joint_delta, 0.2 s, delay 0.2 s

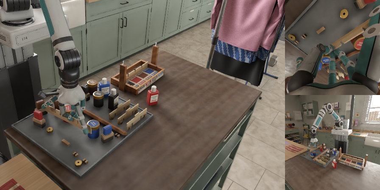R joints 18 40 103 0 37 -109, 566 -160 980, 0 0 -100, -2 100 0, 3, tips 0 -7 146, 113 -37 128, 6 8 147, -6 8 147, -103 -34 138. Torso joints 822. Base. Camera 1215 -724 1683, -43 70 -57, 82 57 9

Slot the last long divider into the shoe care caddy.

R417378550500567461497t500508495i490503508m494493495r506492494l509503506 B500500500
